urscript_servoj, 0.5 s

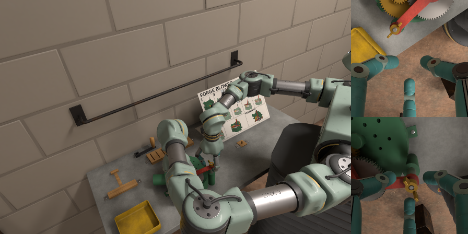R joints 92 -7 -94 82 -121 103 35, 443 139 133, 2 1 -100, -93 -37 -2, 45, tips 0 -30 146, 26 15 147, -26 15 146. L joints 105 57 -100 105 -117 110 -109, 472 328 200, 0 0 -100, -50 -87 0, 36, tips 0 26 146, 22 -13 147, -23 -13 147. Torso joints 273. Base. Camera 128 724 876, 51 -62 -59, -81 -57 -10
servoj([1.6057, -0.1199, -1.6359, 1.4371, -2.1143, 1.7989, 0.6135]) # right
rq_move(175) # right
set_thumb([0.000, -0.030, 0.146]) # right
set_index([0.026, 0.015, 0.147]) # right
set_middle([-0.026, 0.015, 0.146]) # right
servoj([1.8371, 1.0009, -1.7434, 1.8311, -2.0479, 1.9279, -1.8978]) # left
rq_move(190) # left
set_thumb([0.000, 0.026, 0.146]) # left
set_index([0.022, -0.013, 0.147]) # left
set_middle([-0.023, -0.013, 0.147]) # left
set_torso([0.273])
set_base([0.000, 0.000, 0.0000])

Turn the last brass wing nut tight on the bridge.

servoj([1.6139, -0.0397, -1.6316, 1.5951, -2.1111, 1.8199, 0.6803]) # right
servoj([1.8371, 0.9996, -1.7434, 1.8311, -2.0480, 1.9284, -1.8966]) # left
rq_move(191) # left
set_thumb([0.000, 0.026, 0.147]) # left
set_index([0.022, -0.012, 0.146]) # left
set_middle([-0.022, -0.013, 0.147]) # left
set_base([0.000, 0.000, 0.0003])
